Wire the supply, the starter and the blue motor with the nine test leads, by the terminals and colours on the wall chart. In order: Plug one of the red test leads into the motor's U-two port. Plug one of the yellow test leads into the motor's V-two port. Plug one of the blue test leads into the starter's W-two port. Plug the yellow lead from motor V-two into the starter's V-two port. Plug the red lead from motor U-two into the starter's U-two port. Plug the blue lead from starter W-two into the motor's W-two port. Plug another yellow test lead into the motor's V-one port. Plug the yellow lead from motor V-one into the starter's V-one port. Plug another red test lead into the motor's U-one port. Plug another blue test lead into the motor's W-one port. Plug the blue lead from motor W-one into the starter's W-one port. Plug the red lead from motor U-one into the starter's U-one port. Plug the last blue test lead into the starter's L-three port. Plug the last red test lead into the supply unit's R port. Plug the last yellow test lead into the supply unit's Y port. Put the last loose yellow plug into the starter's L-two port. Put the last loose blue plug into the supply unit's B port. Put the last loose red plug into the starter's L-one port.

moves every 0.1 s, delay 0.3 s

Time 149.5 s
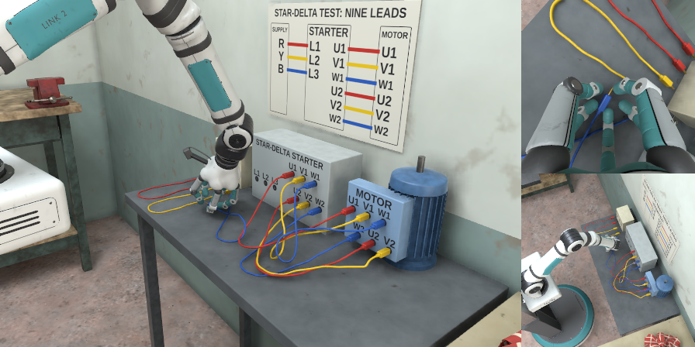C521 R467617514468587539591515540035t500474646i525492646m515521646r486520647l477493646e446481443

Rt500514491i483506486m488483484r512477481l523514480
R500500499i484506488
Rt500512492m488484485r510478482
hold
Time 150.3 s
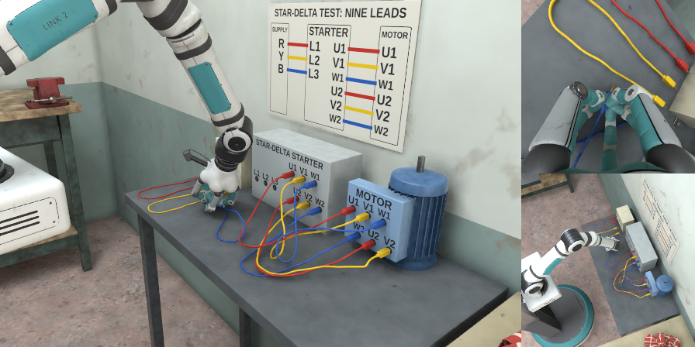C521 R466618514468586539591515540007t500488640i506497637m506508639r496513641l489491641e446482444

R518482492500512500500
R522488493500516500500r509477482
R521492495500518500500
R516494496502519500500
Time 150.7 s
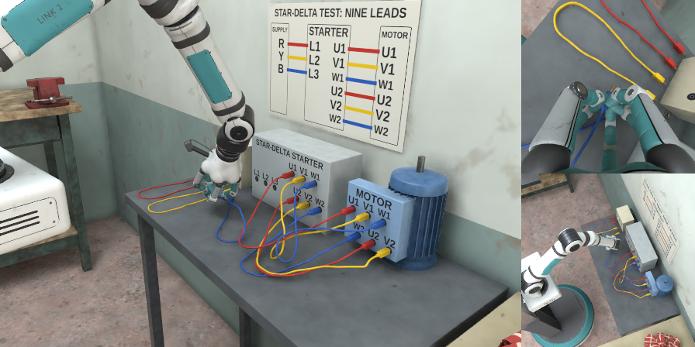C521 R469611513470587540592515536007t500488640i506497637m506508639r496513641l489491641e445477440

R509496497503519499500
R506496499504518499500
R505497499504518499500
R506497499504518499500
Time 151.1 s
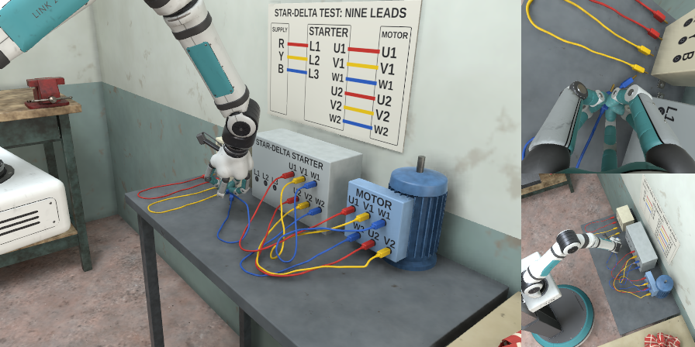C521 R478607511481586547598515512007t500488640i506497637m506508639r496513641l489491641e445473436

R506496499504518499500
R505496500504518499500
R505496500505518499500
R506496500505518499500
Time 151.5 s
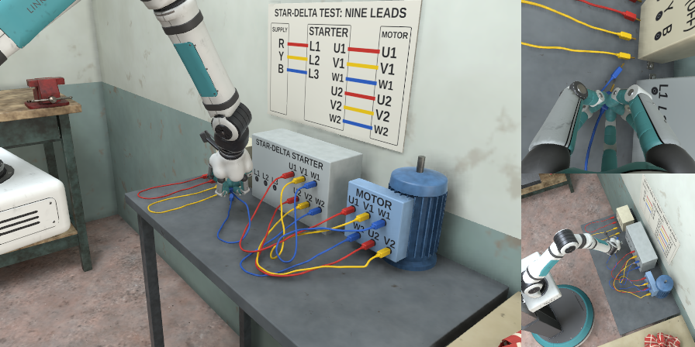C521 R481606511496583555598514486007t500488640i506497637m506508639r496513641l489491641e443470435

R506497500504518499500
R506497500504518499500
R506496500504518499500
R505496500504518500500
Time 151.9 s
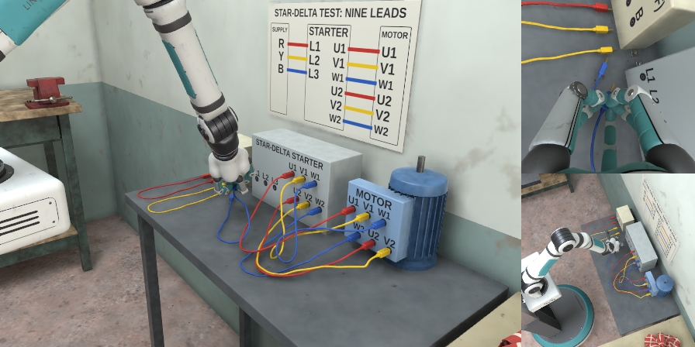C521 R484605512512580559591515461007t500488640i506497637m506508639r496513641l489491641e440468435

R505496500504518500500
R506496499504518499500
R507496498504518499500r508476481
R508496496504518499500
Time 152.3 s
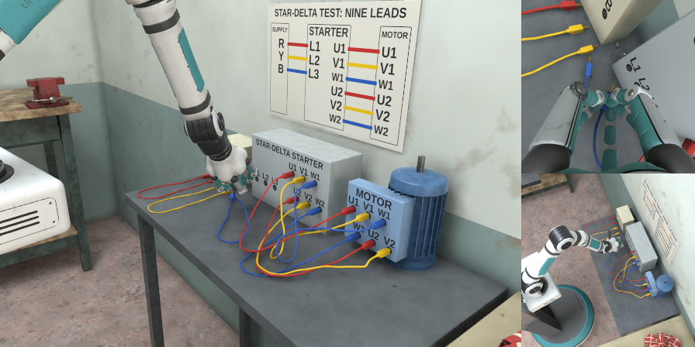C521 R486604512528576558578517440007t500488640i506497637m506508639r496513641l489491641e437467437

R510497494503519499500
R512498490501519499500
R513498487500519500500
R514501488500515500500
